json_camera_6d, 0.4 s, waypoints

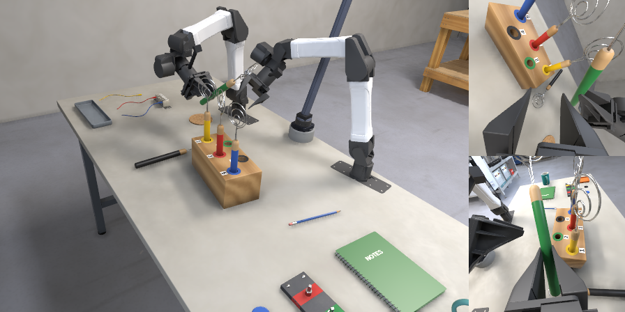R -71 -209 1152, 57 78 -25, -72 33 -61, 19. L 33 -183 1155, -67 73 -10, -73 -68 -8, 55. Camera 676, 5 -85 -53
{"right": {"position": [-0.071, -0.209, 1.152], "rotation": [0.390, -0.531, -0.752, -0.720, 0.333, -0.609], "gripper": 0.019}, "left": {"position": [0.033, -0.183, 1.155], "rotation": [0.128, -0.014, -0.992, -0.728, -0.681, -0.084], "gripper": 0.055}}

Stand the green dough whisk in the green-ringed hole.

{"right": {"position": [-0.061, -0.154, 1.161], "rotation": [0.338, -0.534, -0.775, -0.678, 0.433, -0.594], "gripper": 0.009}, "left": {"position": [0.017, -0.186, 1.138], "rotation": [0.228, 0.072, -0.971, -0.674, -0.708, -0.211], "gripper": 0.054}}
